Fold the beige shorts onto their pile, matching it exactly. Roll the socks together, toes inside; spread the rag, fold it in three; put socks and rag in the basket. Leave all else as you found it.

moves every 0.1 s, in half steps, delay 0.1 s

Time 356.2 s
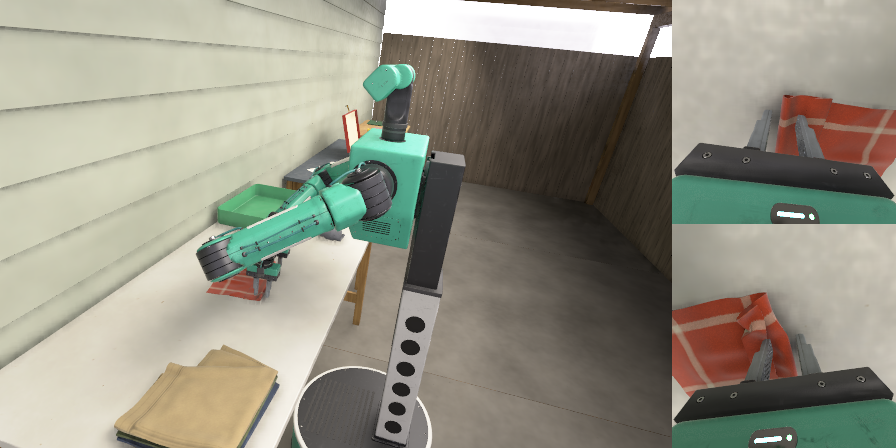C523 R457708596496600500599504486032e502629675 L452708553495600500401495514033e443623466

R500504498 L500504500
R500504498 L500504500
L502504500
R502504500 L502504500
hold
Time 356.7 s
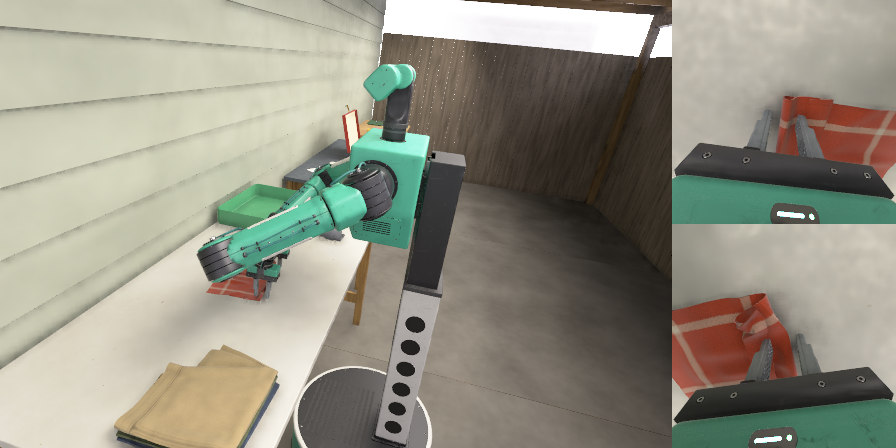C523 R456709596495600500599505486032e502629675 L452708553495600500401495514033e444623466

hold
R502504500502500500497 L500504498500500500497
R500504500
R498504500500498498495 L498504500500500498495
R498502500
R498504500500500500496 L498504500500500500497
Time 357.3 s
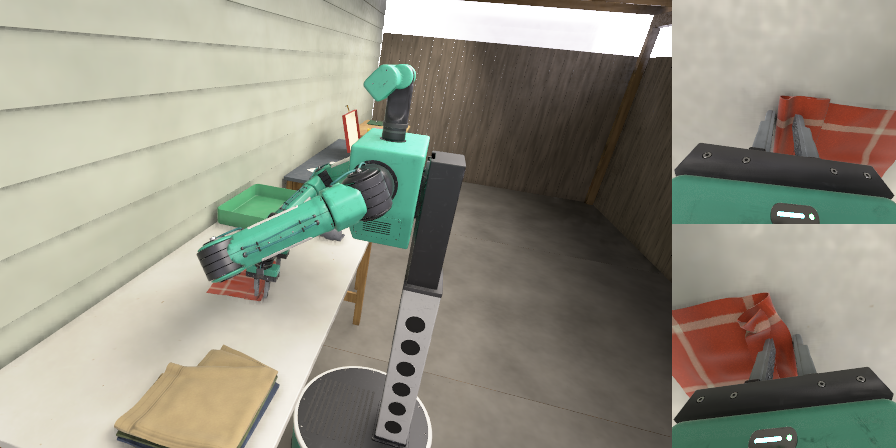C523 R456709596495600501599505487024e501629675 L452708553495600500401495514024e443623467

R496504500 L496504498
R498504500500500500496 L496504498500500500495
R496504500 L494502500
R496504500500500498495 L496504500500500498496
R494504500 L496504500
